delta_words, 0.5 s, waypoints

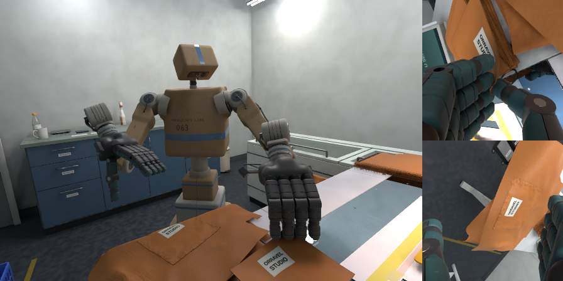R -272 280 706, 47 82 -32, 83 -54 -17, 156, tips 0 -96 181, 43 93 184, 14 93 184, -14 93 184, -43 93 184. L 173 318 467, -4 72 -69, 5 69 72, 0, tips 0 11 181, 43 -8 184, 14 -8 184, -14 -8 184, -43 -8 184. Camera 1202, -1 21 98, 100 5 0

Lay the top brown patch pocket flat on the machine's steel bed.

R right 0t500500500i500500500m500500500r500500500l500500500 L right 10 up 71 away 9 tipnear 4 ccw 1 open 1t500475487i500510495m500509496r500510495l500510496
